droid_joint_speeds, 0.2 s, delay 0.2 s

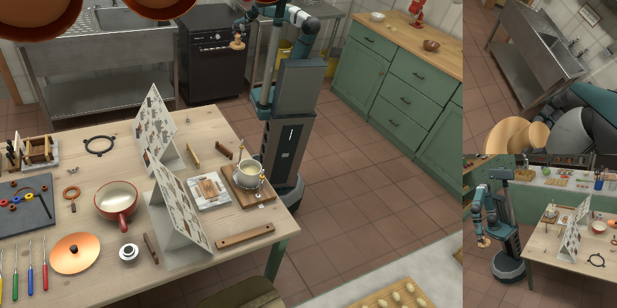R joints -36 -18 115 46 0, 376 249 354, 0 0 -100, 81 59 0, 32, tips 14 23 124, 21 70 125, 4 71 125. Torso joints 551. Base. Camera -1562 772 1201, 70 -21 -68, -21 -98 8

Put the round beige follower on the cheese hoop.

[0.00, 0.00, 0.01, 0.00, 0.00, 0.82, 0.009, 0.003, 0.000, 0.000, 0.000, 0.000, 0.000, 0.000, 0.000, 0.000, -0.253, -0.012, 0.55]
